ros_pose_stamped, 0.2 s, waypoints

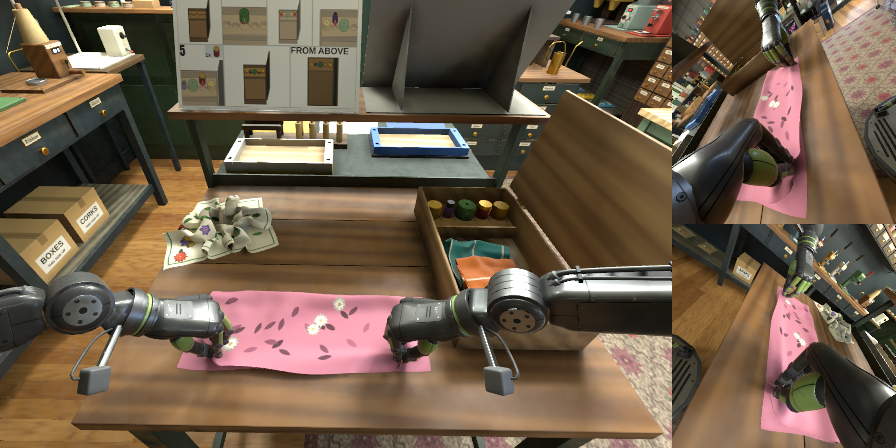R 372 -104 21, 3 7 -100, 29 95 8, 0, tips 16 39 125, 20 51 126, 3 46 125, -13 47 121, -27 49 109. L 377 220 20, 4 -7 -100, -37 93 -8, 0, tips 13 -38 125, 20 -51 126, 3 -52 126, -13 -47 121, -27 -49 109. Base. Head 0 40. Camera 108 14 538, 76 -1 -65, 0 -100 1
right_pose: {position: {x: 0.3717, y: -0.1040, z: 0.0205}, orientation: {x: 0.148, y: 0.988, z: 0.038, w: 0.010}}
right_gripper: {position: 0.0000}
right_thumb: {thumb_x: 0.0163, thumb_y: 0.0390, thumb_z: 0.1246}
right_index: {index_x: 0.0196, index_y: 0.0509, index_z: 0.1257}
right_middle: {middle_x: 0.0033, middle_y: 0.0459, middle_z: 0.1248}
right_ring: {ring_x: -0.0126, ring_y: 0.0465, ring_z: 0.1211}
right_little: {little_x: -0.0272, little_y: 0.0487, little_z: 0.1088}
left_pose: {position: {x: 0.3772, y: 0.2200, z: 0.0202}, orientation: {x: -0.187, y: 0.982, z: -0.037, w: 0.016}}
left_gripper: {position: 0.0000}
left_thumb: {thumb_x: 0.0133, thumb_y: -0.0384, thumb_z: 0.1252}
left_index: {index_x: 0.0200, index_y: -0.0512, index_z: 0.1258}
left_middle: {middle_x: 0.0031, middle_y: -0.0519, middle_z: 0.1259}
left_ring: {ring_x: -0.0127, ring_y: -0.0471, ring_z: 0.1212}
left_little: {little_x: -0.0272, little_y: -0.0487, little_z: 0.1095}
base: {forward: 0.0000, left: 0.0000, turn_left: 0.000}
head: {pan: -0.001, tilt: 0.699}

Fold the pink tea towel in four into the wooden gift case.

right_pose: {position: {x: 0.3726, y: -0.1031, z: 0.0180}, orientation: {x: 0.147, y: 0.988, z: 0.040, w: 0.011}}
right_gripper: {position: 0.0009}
right_thumb: {thumb_x: 0.0185, thumb_y: 0.0695, thumb_z: 0.1101}
right_index: {index_x: 0.0193, index_y: 0.0336, index_z: 0.1179}
right_middle: {middle_x: 0.0047, middle_y: 0.0392, middle_z: 0.1204}
right_ring: {ring_x: -0.0126, ring_y: 0.0476, ring_z: 0.1211}
right_little: {little_x: -0.0280, little_y: 0.0496, little_z: 0.1087}
left_pose: {position: {x: 0.3775, y: 0.2206, z: 0.0181}, orientation: {x: -0.186, y: 0.982, z: -0.039, w: 0.017}}
left_gripper: {position: 0.0003}
left_thumb: {thumb_x: 0.0185, thumb_y: -0.0724, thumb_z: 0.1095}
left_index: {index_x: 0.0195, index_y: -0.0321, index_z: 0.1179}
left_middle: {middle_x: 0.0049, middle_y: -0.0426, middle_z: 0.1217}
left_ring: {ring_x: -0.0126, ring_y: -0.0479, ring_z: 0.1211}
left_little: {little_x: -0.0271, little_y: -0.0487, little_z: 0.1095}
base: {forward: -0.0001, left: 0.0000, turn_left: 0.000}
head: {pan: -0.001, tilt: 0.712}
